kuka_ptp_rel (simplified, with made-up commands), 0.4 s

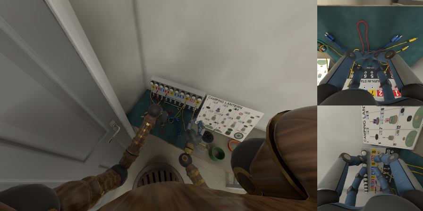R joints -10 -46 -4 123 -103 -51 -29, 405 -364 216, 81 -59 0, 42 57 -71, 36, tips 0 -28 179, 28 0 179, 0 28 179, -27 0 179. L joints -9 8 -32 111 2 -99 -39, 526 -112 137, 26 -19 -95, -12 97 -23, 18, tips 0 19 179, 19 0 179, 0 -19 179, -19 0 179. Torso joints 511. Base. Head -10 54. Camera 104 -15 945, 57 -11 -81, -18 -98 0

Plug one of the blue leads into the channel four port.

R: PTP_REL {A1 -0.02, A2 -0.06, A3 -0.01, A4 0.03, A5 -0.05, A6 -0.04, A7 0.06}
R: GRIP(35.5)
L: PTP_REL {A1 0.13, A2 7.70, A3 1.71, A4 -2.56, A5 3.75, A6 0.03, A7 -0.17}
L: GRIP(18.3)
